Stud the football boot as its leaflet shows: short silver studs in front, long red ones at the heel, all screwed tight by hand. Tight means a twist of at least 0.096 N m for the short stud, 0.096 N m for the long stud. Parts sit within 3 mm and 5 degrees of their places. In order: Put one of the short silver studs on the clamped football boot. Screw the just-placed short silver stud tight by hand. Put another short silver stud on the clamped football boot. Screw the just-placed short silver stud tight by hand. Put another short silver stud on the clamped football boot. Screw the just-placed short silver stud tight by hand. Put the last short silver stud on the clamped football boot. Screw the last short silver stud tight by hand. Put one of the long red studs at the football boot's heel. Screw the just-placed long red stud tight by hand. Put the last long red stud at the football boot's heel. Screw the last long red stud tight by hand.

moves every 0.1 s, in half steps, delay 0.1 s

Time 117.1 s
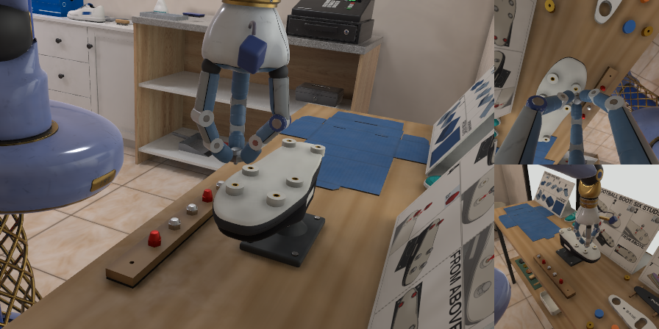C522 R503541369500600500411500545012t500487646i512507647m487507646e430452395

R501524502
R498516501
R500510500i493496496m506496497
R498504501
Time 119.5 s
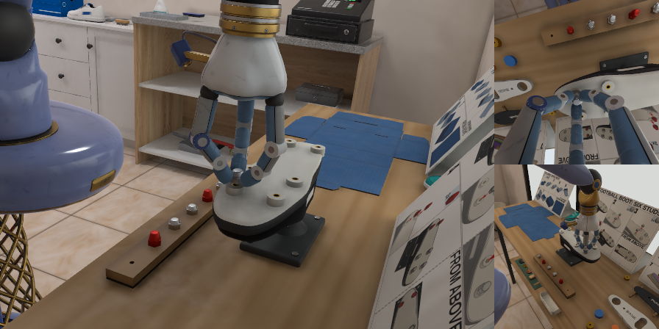C522 R503547369500600500595500532012t500487646i512506646m487507646e439451406

R500502500498614501500
R500502500500614500500
R500502500500614500500i493498497
R500502500500614500500
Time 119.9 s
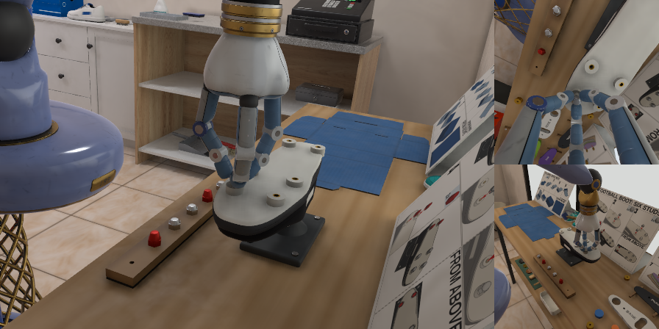C522 R503547369500600500587500451012t500487646i512506646m487507646e441450409

R500504500500612500500
R500504500498614501500
R498502501498614501500
R500502500500614500500
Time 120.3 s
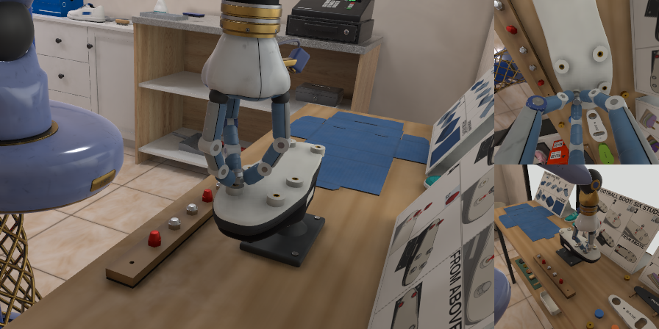C522 R503547369500600500522500402012t500487646i512507646m487507646e444450413

R500502500500614500500
R500500500498614501500
R501500502498612501500
R501500502498612501500
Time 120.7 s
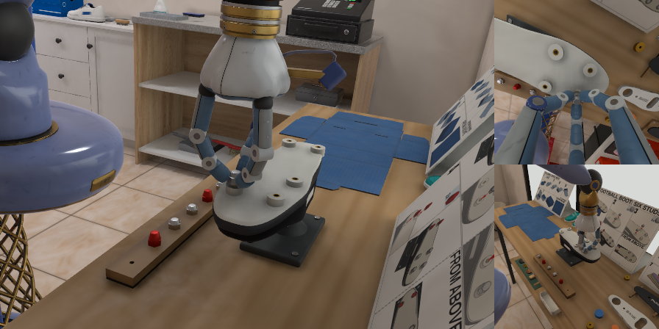C522 R503547369500600500441500419013t500487646i512507646m487507647e446451416

R500500500498612501500
R500500500497612500500
R500500500499610498500
R501500502500612500500
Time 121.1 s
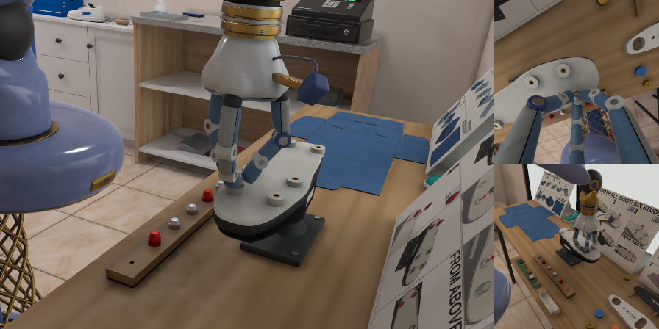C522 R503547369500600500401500489013t500487646i512507646m487508647e449452420

R501500502498610501500e513504513
R500500503498592501500e517506517
R498502501501572502500e544524549
R498504501501562502500e579554583
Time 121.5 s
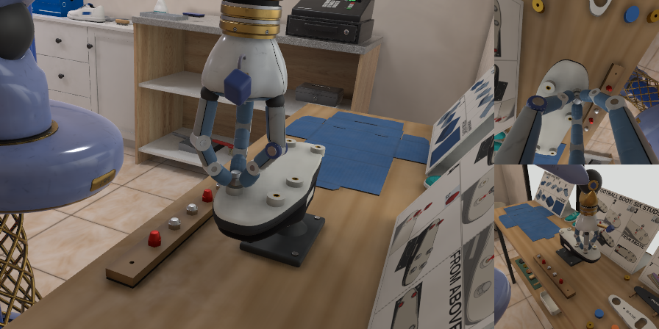C522 R503547369500600500422500562013t500487646i513507646m488508646e452453424

R503498503498550501500e582568586
R504490502497526500500e548546554
R503488500e516516520
R500492500i491497496m503497498
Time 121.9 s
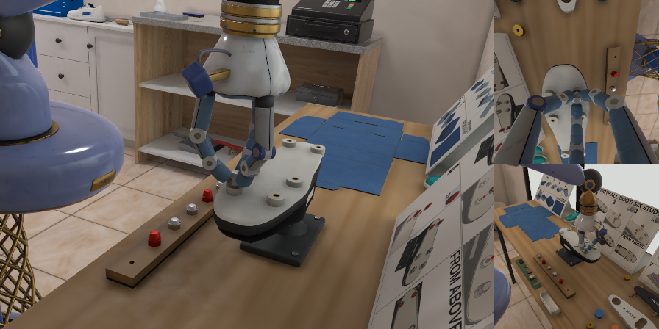C522 R503546369500600500448500585010t500488646i513507646m489506645e465463438

Ri495497498m502499499
hold
Ri496497498m502500499
Ri498498499m501500500
Rt500501500i499500500m499500500
Rt500499500i501501500
Rt500498500i502501500m498501500
Rt500497500i502501500m497501500
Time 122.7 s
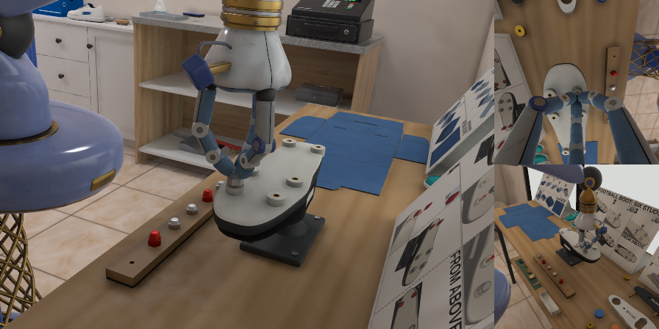C522 R503545369500600500448500585005t500490645i510507645m492504644e466463439

Rt500496500i503501500m497502500
Rt500496500i504502500m497502500
hold
Rt500497501i503501501m497502502
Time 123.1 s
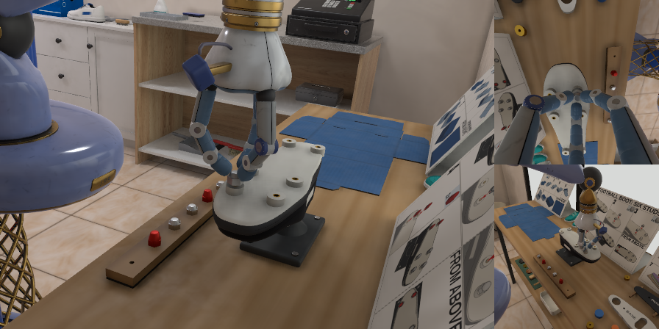C522 R503545369500600500448500585013t500485645i513508645m489506644e466463439

R500500500t500497501i502501501m496503502
R500500500500484500500t500497501i502501501m496503502
R500502500502440499500t500497501
R500502500502404499500m498501501
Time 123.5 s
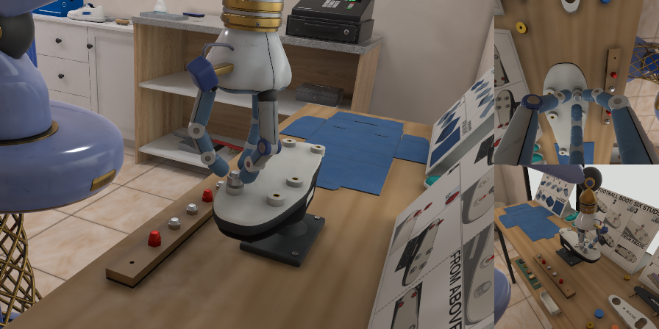C522 R503545369500600500439500579020t500482646i515509646m485509646e466463439

R499502498500390500500
R500502500500388500500i501500500
R500502500502388499500
R500500500502388499500
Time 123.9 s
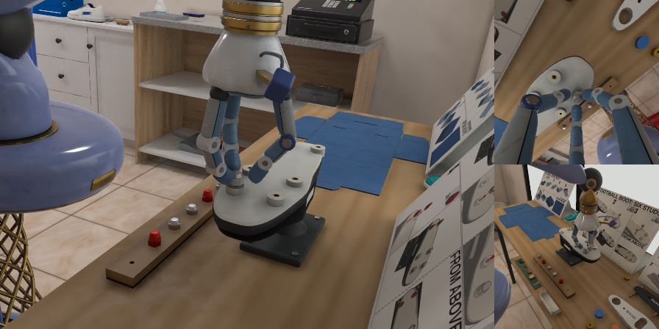C522 R503546369500600500401500510022t500481646i516510646m484509646e461458434

R498500501500388500500
R500502500500388500500
R500502500502388499500e485490481
R499502498502388499500
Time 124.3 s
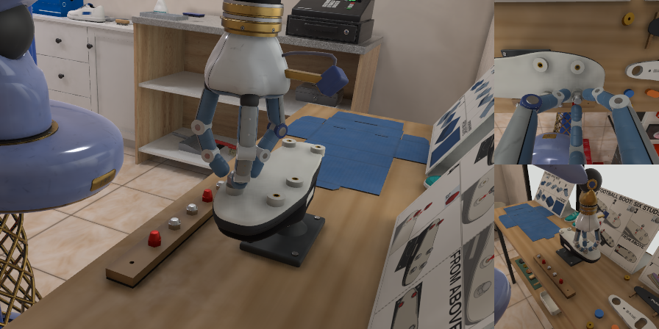C522 R503547369499600500426499433023t500481646i517510646m484509646e456455428

R498502501502388499500
R500502500502388499500
R500500500502390499500
R500502500500388500500
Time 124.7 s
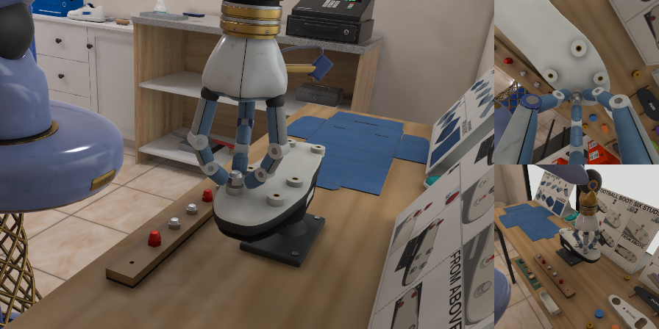C522 R503547369500600500501500400023t500481646i517510646m484509646e452453424

R500502500500388500500
R500500500502388499500
R500500500503390500500
R499500498501388502500
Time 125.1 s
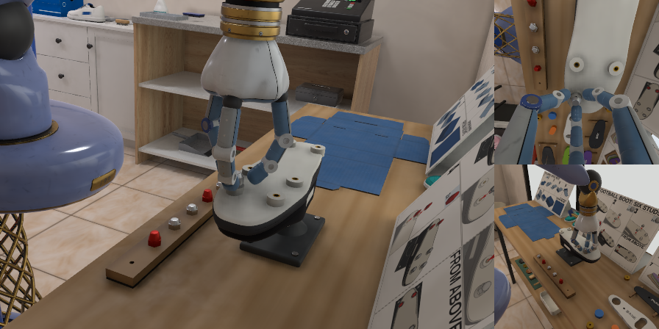C522 R503547369500600500575500434023t500481646i517510646m484509646e449451420

R500500500500388500500
R500498500502390499500
R500498500502388499500
R500500500502388499500
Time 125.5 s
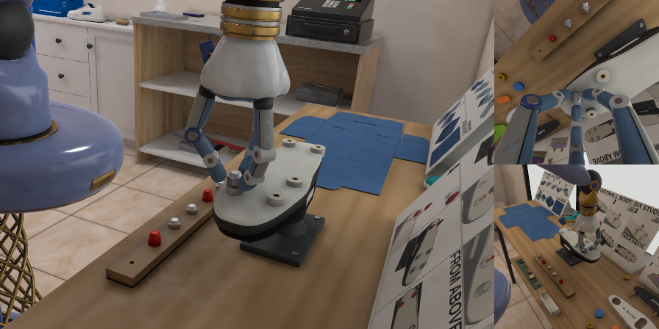C522 R503547369500600500599500511023t500481646i517510646m484509646e446451416

R500500500500388500500e494500489
R500500500500388500500
R500500500501388502500
R499502498503388500500
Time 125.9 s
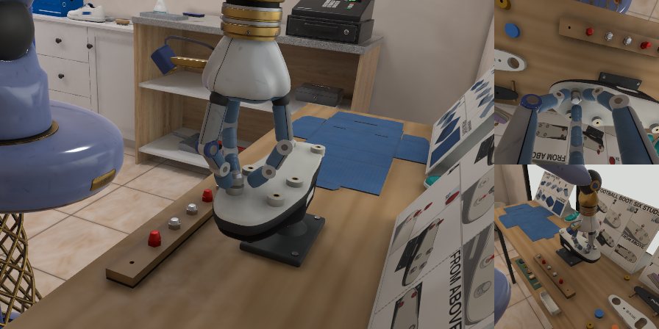C522 R503547369500600500558500581023t500481646i517510646m484509646e444450413

R500502500502388499500
R500502500502388499500
R498502501500390500500
R500502500500406500500
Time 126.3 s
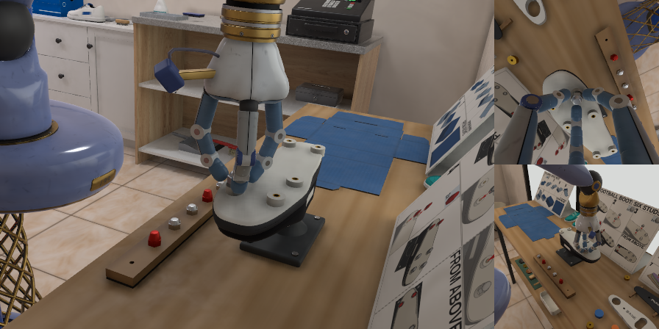C522 R503548369500600500478500598023t500481646i517510646m484509646e441451409

R500500500502448499500
hold
hold
hold
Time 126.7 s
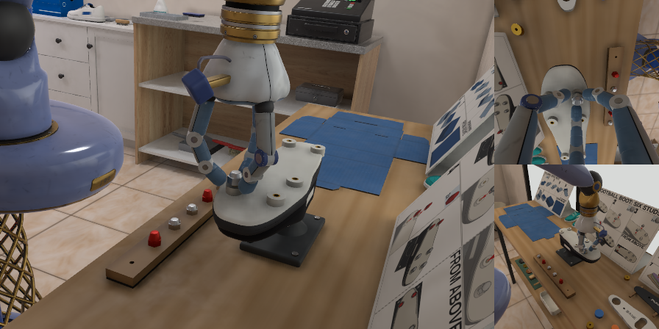C522 R503548369500600500448500585023t500481646i517510646m484509646e440451407

Rt500504500i497498500m503498500
Ri496498500m504498500
Rt500505500i496498500m504498500
Rt500504500i498499500m504498500
Rt500504500i501500500m504498500
